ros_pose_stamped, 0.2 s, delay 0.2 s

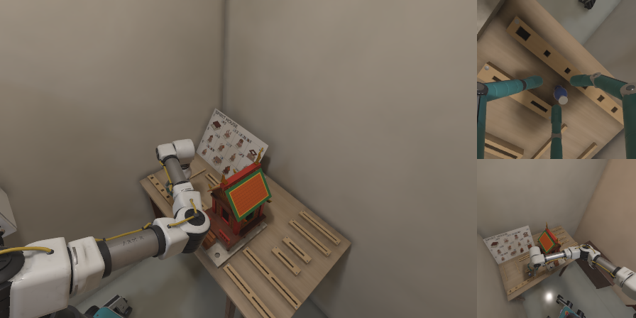R 617 -89 107, -4 16 -99, 19 97 15, 44, tips 0 -28 200, 25 14 200, -25 14 200. Base. Camera 69 -596 1037, 67 27 -69, 44 -90 7
pose: {position: {x: 0.6170, y: -0.0889, z: 0.1074}, orientation: {x: -0.095, y: -0.992, z: -0.078, w: 0.027}}
gripper: {position: 0.0437}
thumb: {thumb_x: 0.0000, thumb_y: -0.0281, thumb_z: 0.1996}
index: {index_x: 0.0246, index_y: 0.0138, index_z: 0.1996}
middle: {middle_x: -0.0247, middle_y: 0.0141, middle_z: 0.1996}
base: {forward: 0.0000, left: 0.0000, turn_left: 0.000}

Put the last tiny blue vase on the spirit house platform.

pose: {position: {x: 0.6521, y: -0.0555, z: 0.0798}, orientation: {x: -0.129, y: -0.984, z: -0.110, w: 0.050}}
gripper: {position: 0.0433}
index: {index_x: 0.0247, index_y: 0.0138, index_z: 0.1996}
middle: {middle_x: -0.0241, middle_y: 0.0140, middle_z: 0.1995}
base: {forward: 0.0001, left: 0.0000, turn_left: 0.000}
